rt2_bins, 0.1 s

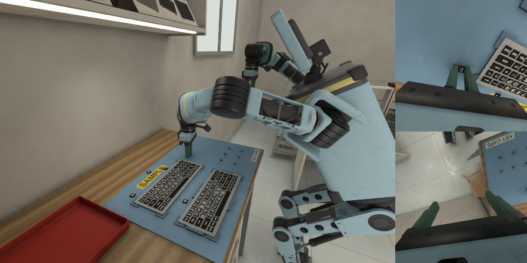R 425 -81 251, 0 0 -100, 0 100 0, 110. L 564 298 17, 0 -1 -100, -27 96 0, 15. Base. Camera 145 928 462, 47 -79 -40, -86 -51 1

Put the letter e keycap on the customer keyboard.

0 128 128 128 128 128 128 0 128 128 132 128 128 128 223 128 128 128
